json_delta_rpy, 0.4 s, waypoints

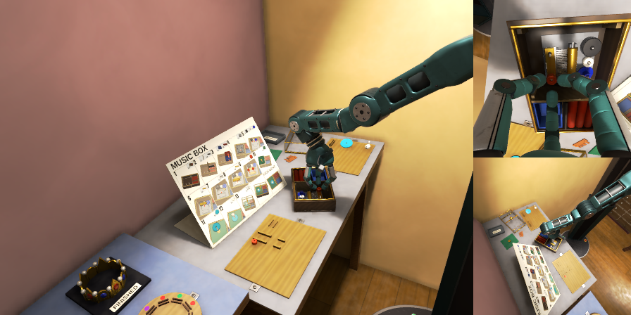R 261 -395 52, 0 1 -100, 60 -80 0, 21, tips 0 -19 153, 16 9 152, -16 9 153. Base. Camera 727 496 734, -17 -86 -48, -96 25 -10

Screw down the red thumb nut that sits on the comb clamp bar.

{"arm": {"position": {"x": -0.1, "y": 0.4, "z": -2.9}, "rotation": {"roll": -0.6, "pitch": 0.0, "yaw": 31.5}, "thumb": {"thumb_x": 0.0, "thumb_y": 0.4, "thumb_z": -0.5}, "index": {"index_x": -0.4, "index_y": -0.4, "index_z": -0.1}, "middle": {"middle_x": 0.0, "middle_y": -0.2, "middle_z": 0.0}}, "base": {"forward": -0.2, "left": 0.0, "turn_left": 0.0}}
